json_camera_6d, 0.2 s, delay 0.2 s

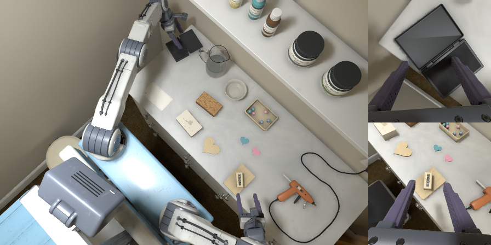R 235 280 1194, 2 -50 86, 100 1 -1, 52. L -17 -400 1518, 36 35 87, -5 93 -35, 80. Camera 1414, -1 -22 -97
{"right": {"position": [0.235, 0.280, 1.194], "rotation": [-0.001, -0.864, -0.504, 1.000, 0.007, -0.014], "gripper": 0.052}, "left": {"position": [-0.017, -0.400, 1.518], "rotation": [0.931, -0.083, -0.355, -0.051, 0.935, -0.352], "gripper": 0.080}}

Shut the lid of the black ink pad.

{"right": {"position": [0.235, 0.280, 1.194], "rotation": [-0.001, -0.864, -0.504, 1.000, 0.007, -0.014], "gripper": 0.052}, "left": {"position": [-0.017, -0.396, 1.527], "rotation": [0.930, -0.083, -0.357, -0.051, 0.935, -0.351], "gripper": 0.068}}
